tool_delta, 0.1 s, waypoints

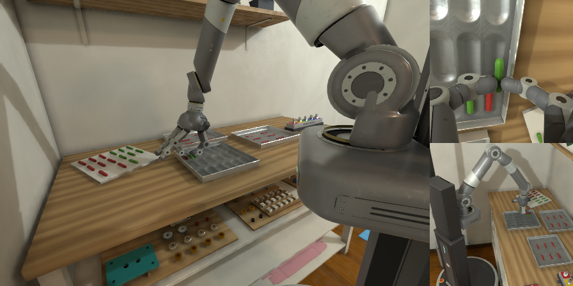R -113 292 717, -20 97 -11, -83 -23 -51, 4, tips 0 -18 158, 30 114 165, 0 9 161, -30 113 167. Base. Camera 332, -1 32 95, 100 3 0

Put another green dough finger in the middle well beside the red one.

R515485514500500504496t500502499i500501500m500497499r500506494 B500500500
